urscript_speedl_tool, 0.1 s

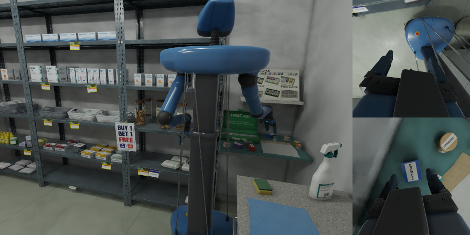R 896 524 1762, 33 93 14, 39 0 -92, 77. L 86 577 1496, 0 100 0, 84 0 -55, 94. Base. Camera 594, 0 23 97, 100 -2 0

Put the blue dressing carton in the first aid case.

speedl(in_tool([0.000, -0.002, 0.032, 0.00, 0.00, 0.00]), a=5) # right
rq_move(45) # right
speedl(in_tool([0.000, 0.000, 0.000, 0.00, 0.00, 0.00]), a=5) # left
rq_move(0) # left
set_base([0.000, 0.000, 0.00])
